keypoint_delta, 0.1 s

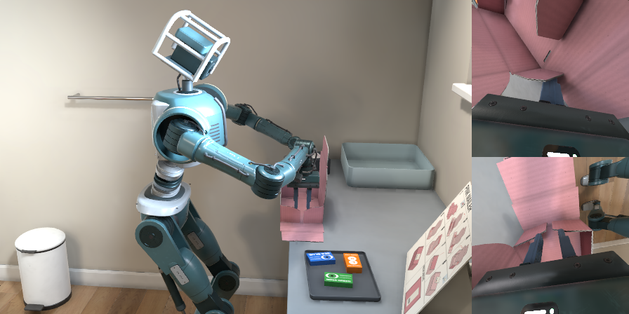R 231 725 1696, 0 100 1, -100 0 10, 31. L 305 774 1968, 25 71 -65, -22 70 68, 0. Base. Camera 1599, 0 31 95, 100 0 0

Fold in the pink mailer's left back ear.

R500507500504500499495499500 L474500469499503502501496497 B500500500
